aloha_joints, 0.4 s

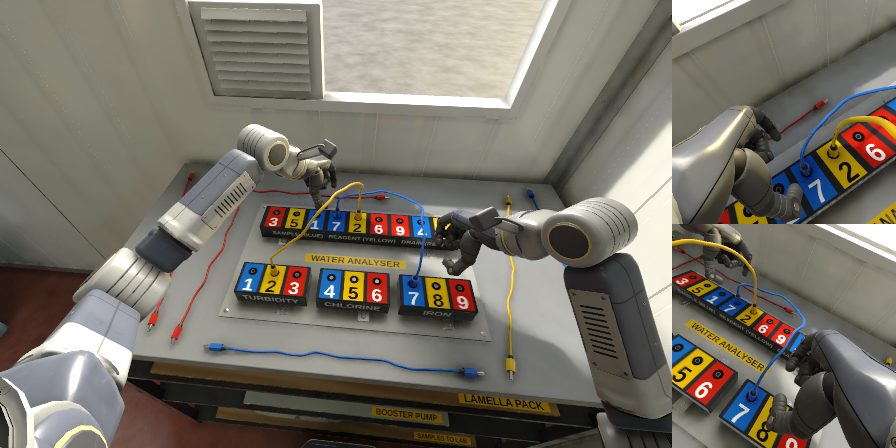R joints 53 43 -55 116 51 -91 29, 462 -153 941, -6 34 -94, 99 17 0, 18, tips 17 24 107, 17 69 107, 7 44 74, -10 40 66, -21 39 60. L joints 25 63 -58 71 54 -65 28, 643 70 908, -6 -33 -94, -98 18 0, 39, tips 15 -10 115, 15 -84 115, 6 -43 74, -10 -40 66, -22 -40 59. Torso joints 526. Base. Camera 113 7 1387, 68 6 -73, 9 -100 0
[0.438, 1.099, -1.019, 1.232, 0.944, -1.143, 0.493, 0.40, 0.015, -0.010, 0.115, 0.015, -0.084, 0.115, 0.006, -0.043, 0.074, -0.010, -0.040, 0.066, -0.022, -0.040, 0.059, 0.928, 0.754, -0.955, 2.020, 0.898, -1.583, 0.500, 0.18, 0.017, 0.024, 0.107, 0.017, 0.069, 0.107, 0.007, 0.044, 0.074, -0.010, 0.040, 0.066, -0.021, 0.039, 0.060, 0.526, 0.000, 0.000, 0.000]

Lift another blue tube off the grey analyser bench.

[0.448, 1.222, -0.975, 1.240, 1.028, -1.246, 0.506, 0.40, 0.015, -0.010, 0.115, 0.015, -0.084, 0.115, 0.007, -0.043, 0.074, -0.010, -0.040, 0.066, -0.021, -0.039, 0.060, 0.838, 1.002, -0.807, 2.045, 1.083, -1.732, 0.675, 0.19, 0.017, 0.024, 0.107, 0.017, 0.069, 0.107, 0.006, 0.044, 0.074, -0.010, 0.040, 0.066, -0.021, 0.039, 0.059, 0.526, 0.000, 0.000, 0.000]
